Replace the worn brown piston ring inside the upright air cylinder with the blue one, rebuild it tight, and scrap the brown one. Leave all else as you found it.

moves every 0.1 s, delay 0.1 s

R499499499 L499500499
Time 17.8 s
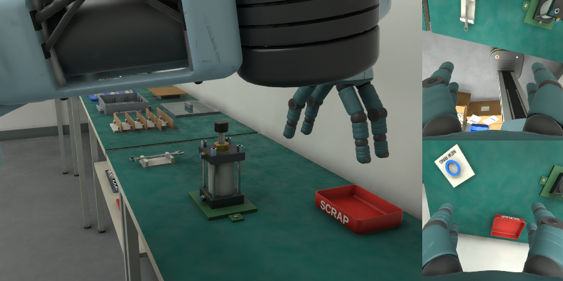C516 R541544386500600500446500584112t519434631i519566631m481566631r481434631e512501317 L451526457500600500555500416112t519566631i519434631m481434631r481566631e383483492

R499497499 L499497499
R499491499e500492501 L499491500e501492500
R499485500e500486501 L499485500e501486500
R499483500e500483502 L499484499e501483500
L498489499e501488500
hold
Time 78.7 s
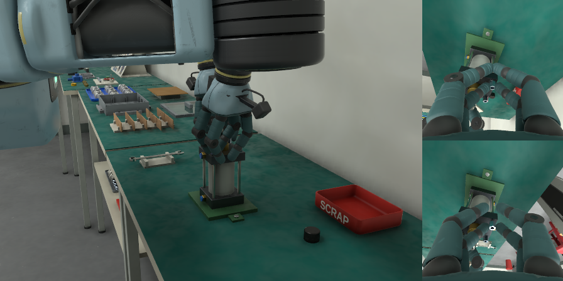C516 R503560423487597518420500440012t519486631i519514631m481513630r481487631e509502337 L505561448513598482580500560000t518506628i519494628m481489630r481510630e447469502

R489500496500558500500r500498500 L509499503500557500500i500489503m500494501r500506501e515533513
R486499497500569499500m500501501r500498501 L512499503500569500500t500504501m500495501r500505501e519537507
R485499500500572500500m500501501r500499501 L512500501499573500500i500498501m500498500r500502500e522537497
R486499503501574500500 L512500498499574500500e525533486
R487499506501574500500 L511500495499574500500e525527478
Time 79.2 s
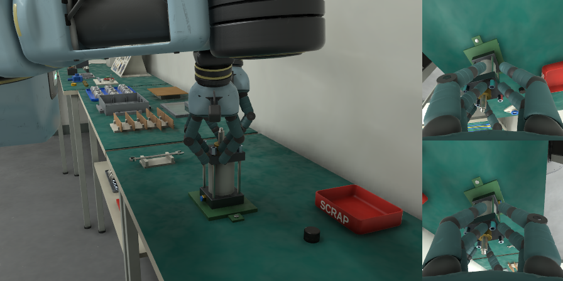C516 R500561422503598521400501509016t519484631i519516631m481516631r481484631e508499335 L508560448497598479600501490019t518518631i519483631m481483631r481517631e453481505

R488500508500575500500 L510500492499574499500t500499500
R490500510500575500500t500505500i500496500m500495500r500505500 L507500489500574499500t500495500i500505500m500504500r500496500
R492499512500575500500 L505500488500574499500
R494499510501561500500t500505500i500496500m500495500 L503500490500561500500t500495500i500505500m500504500r500496500
R496499506501537499500t500502499i500497499m500497499r500503499 L501499493500537500500t500498500i500502500
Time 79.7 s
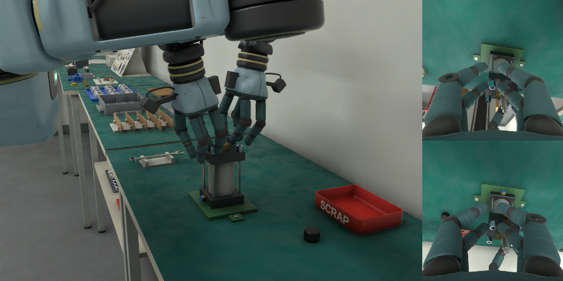C516 R496561425520598508460501592010t519487631i519514631m481514631r481487631e511496350 L512561446479597491540500408012t518514631i519486631m481486631r481514631e463490494

R498499500501503499500t500507497i500488495m500488495r500512495 L499499499500503500500t500494497i500510496m500510496r500490496
R500499494500469500500t500512493i500480490m500479489r500521489e499499479 L497499505500469499500t500486494i500521490m500521490r500478490e493494513
R503499490500444500500t500512494i500481490m500478489r500522489e497501462 L494499510500444499500t500482490i500528483m500529483r500472483e486490526
R505499489500431500500t500507497i500490495m500483492r500517492e495503455 L492499511500431500500t500486493i500521487m500527485r500474485e481486531
R508499489500427500500t500499501i500500499m500493497r500507497e493506454 L490499510500427500500t500493496i500512493m500519490r500482490
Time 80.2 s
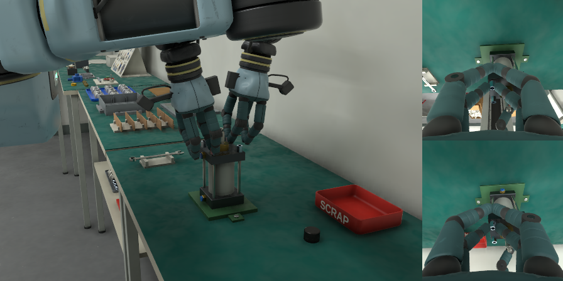C516 R496561425520598508461500592000t519494628i519505628m481510630r481490630e511497350 L512561446480598492538500408000t518506628i519495628m481490630r481510630e463490494

R509499491500426500500t500495502i500506502m500498499r500501499e492507461 L488499508499426500500t500501500i500502498m500509496r500491496
R511499494500425500500r500502499e493508471 L486499505500426500500t500505501i500495501m500502499r500498499
R512499497501425500500t500499500i500501500m500494498r500506498e495507482 L485499503499425501500t500504501
R513499500501425500500t500508496i500489495m500484493r500516493 L485499500499425501500t500503501
R512499502501425499500t500515492i500478488m500475486r500526486 L486499497499425501500t500493498i500510496m500515494r500485494
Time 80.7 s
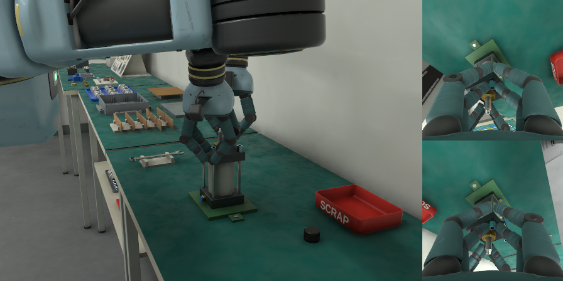C516 R500560422502598521401499511004t519490630i519510629m481511630r481488630e508499335 L508561449498598478599499488001t518510629i519492628m481488630r481511630e453481505

R509499503501439499500t500515491i500478486m500472483r500528483 L488499496500439500500t500483492i500523486m500528484r500472484
R505499502501462499500t500507496i500488493m500480489r500520489 L492499497500462501500t500478487i500531478m500537475r500464475
Rt500505498i500491495m500483491r500518491 L496499498500484501500t500483489i500525482m500533478r500468478
R500499500500496499500t500498500i500500499m500492496r500509496 Lt500495497i500510494m500519490r500482490
R497499499500513500500t500491503i500510503m500502500r500498500 L501499501500513500500t500508502i500492502m500501499r500500499
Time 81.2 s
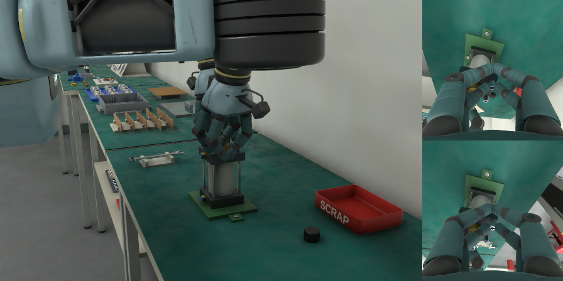C516 R503560423487597518420500440000t519493628i519505627m481510630r481489630e509502337 L505561448513598482580500560000t518506628i519496627m481490630r481510630e448469502

R493499497500537500500t500488503i500514504m500506501r500494501e497494492 L505499503500537500500t500513503i500484504m500494501r500507501
R489499496500557500500t500491503i500512504m500506501r500494501 L509499503500558500500m500493501r500507501
R486500497500569500500t500496501i500507502 L512500503500569500500t500506502i500490503m500494501r500506501
R485500500500573500500m500502500r500498500 L512500501499573500500m500497501r500502501e522534495
R486500503500574500500i500500501 L512500498499574500500i500500501m500499500
